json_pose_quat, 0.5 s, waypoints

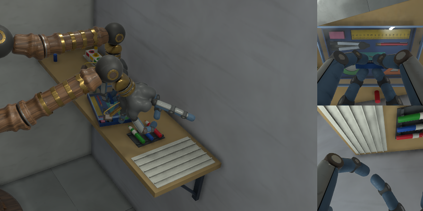R 720 -328 930, 61 -8 -79, 62 66 41, 10, tips 0 -15 163, 146 0 158, 0 15 163, -146 0 158. L 684 2 825, -1 1 -100, -64 77 1, 20, tips 0 21 178, 20 1 178, -1 -19 178, -19 0 177. Camera 152 -1278 1770, 42 70 -57, 89 -44 11
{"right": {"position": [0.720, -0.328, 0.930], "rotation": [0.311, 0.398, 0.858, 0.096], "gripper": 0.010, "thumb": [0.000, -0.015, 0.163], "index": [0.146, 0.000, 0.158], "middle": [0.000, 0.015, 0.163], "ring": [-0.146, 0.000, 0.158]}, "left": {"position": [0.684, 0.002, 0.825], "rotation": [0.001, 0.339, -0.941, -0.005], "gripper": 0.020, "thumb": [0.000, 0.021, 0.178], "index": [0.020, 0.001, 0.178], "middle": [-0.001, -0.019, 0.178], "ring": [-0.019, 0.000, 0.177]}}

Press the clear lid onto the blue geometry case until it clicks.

{"right": {"rotation": [0.304, 0.399, 0.860, 0.095], "thumb": [0.000, -0.014, 0.162], "middle": [0.000, 0.014, 0.163], "ring": [-0.145, 0.000, 0.158]}, "left": {"position": [0.685, 0.003, 0.819], "rotation": [-0.001, 0.339, -0.941, -0.001], "gripper": 0.005, "thumb": [0.000, 0.013, 0.174], "index": [0.008, -0.004, 0.171], "middle": [0.004, -0.008, 0.172], "ring": [-0.008, 0.006, 0.171]}}
